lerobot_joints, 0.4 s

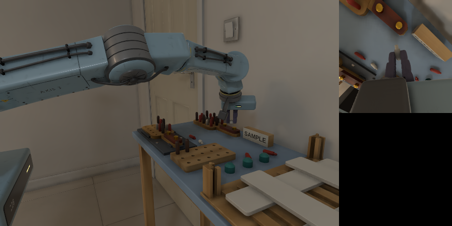R joints 20 76 59 45 -63 71 -57, 812 24 78, 26 30 -92, 78 -63 1, 10. Torso joints 499. Base. Camera 341 -554 278, 38 90 -23, 92 -40 -4
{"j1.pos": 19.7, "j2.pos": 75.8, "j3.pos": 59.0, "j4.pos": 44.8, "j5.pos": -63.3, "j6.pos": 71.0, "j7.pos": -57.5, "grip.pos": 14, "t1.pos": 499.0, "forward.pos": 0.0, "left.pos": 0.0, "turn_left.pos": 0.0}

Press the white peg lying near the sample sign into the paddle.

{"j1.pos": 12.9, "j2.pos": 70.6, "j3.pos": 51.7, "j4.pos": 45.1, "j5.pos": -67.6, "j6.pos": 85.9, "j7.pos": -67.9, "grip.pos": 0, "t1.pos": 498.9, "forward.pos": 0.0, "left.pos": -0.1, "turn_left.pos": 0.0}
